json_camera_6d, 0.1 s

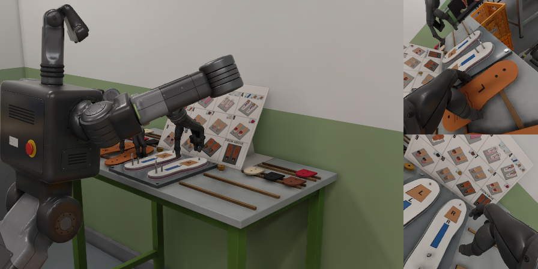R -46 54 1699, 0 97 25, 70 -18 69, 75, tips 15 2 124, 23 92 125, 6 92 125, -10 40 66, -21 39 59. L -268 71 1911, 1 97 26, -78 -16 60, 80, tips 15 0 125, 24 -95 126, 6 -96 125, -10 -40 65, -21 -39 59. Base. Camera 582, -1 -97 -26
{"right": {"position": [-0.046, 0.054, 1.699], "rotation": [-0.710, -0.179, 0.681, 0.704, -0.179, 0.687], "gripper": 0.075, "thumb": [0.015, 0.002, 0.124], "index": [0.023, 0.092, 0.125], "middle": [0.006, 0.092, 0.125], "ring": [-0.010, 0.040, 0.066], "little": [-0.021, 0.039, 0.059]}, "left": {"position": [-0.268, 0.071, 1.911], "rotation": [-0.622, 0.208, -0.755, -0.783, -0.158, 0.601], "gripper": 0.080, "thumb": [0.015, 0.000, 0.125], "index": [0.024, -0.095, 0.126], "middle": [0.006, -0.096, 0.125], "ring": [-0.010, -0.040, 0.065], "little": [-0.021, -0.039, 0.059]}, "base": [0.000, 0.000, 0.000]}

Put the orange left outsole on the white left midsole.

{"right": {"position": [0.008, 0.060, 1.684], "rotation": [-0.705, -0.180, 0.686, 0.709, -0.184, 0.680], "gripper": 0.075, "thumb": [0.015, 0.002, 0.124], "index": [0.023, 0.092, 0.125], "middle": [0.006, 0.092, 0.125], "ring": [-0.010, 0.040, 0.066], "little": [-0.021, 0.039, 0.059]}, "left": {"position": [-0.268, 0.072, 1.912], "rotation": [-0.622, 0.208, -0.755, -0.783, -0.160, 0.601], "gripper": 0.078, "thumb": [0.015, -0.005, 0.126], "index": [0.024, -0.096, 0.126], "middle": [0.006, -0.092, 0.125], "ring": [-0.010, -0.040, 0.065], "little": [-0.021, -0.039, 0.059]}, "base": [0.000, 0.000, 0.000]}
